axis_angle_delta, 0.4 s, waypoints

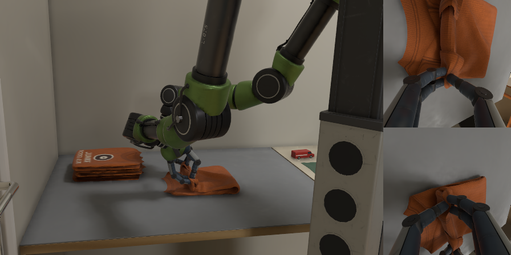R 547 -96 856, -28 -33 -90, -54 -72 43, 0, tips 0 -6 142, 12 7 145, -12 8 145. L 426 -11 855, -15 -42 -90, -51 -75 43, 0, tips 0 7 142, 12 -9 145, -12 -9 145. Base. Camera -412 794 1307, 70 -67 -24, -69 -72 2

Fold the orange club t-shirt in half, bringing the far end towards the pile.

right position: 0.3 0.3 -1.8; rotation: -0.89 0.45 0.00 2.1; thumb: 0.0 1.5 -0.8; index: 0.0 -1.4 -0.7; middle: 0.0 -1.6 -0.7
left position: 0.3 0.3 -1.8; rotation: -0.61 0.76 -0.23 2.3; thumb: 0.0 -1.6 -0.8; index: 0.0 1.3 -0.6; middle: 0.0 1.5 -0.7
base: 0.0 0.0 0.0
